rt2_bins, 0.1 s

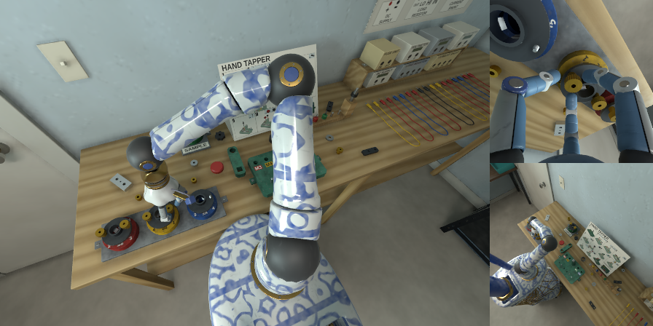R 328 246 78, -2 11 -99, -28 95 11, 36, tips 0 -26 147, 22 13 146, -22 13 147. Base. Head -22 55. Camera 8 124 675, 53 -21 -82, -37 -93 0

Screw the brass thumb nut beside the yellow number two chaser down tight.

0 128 128 128 128 128 129 192 128 128 128 128 128 128 128 128 128 128 128 128 128 128
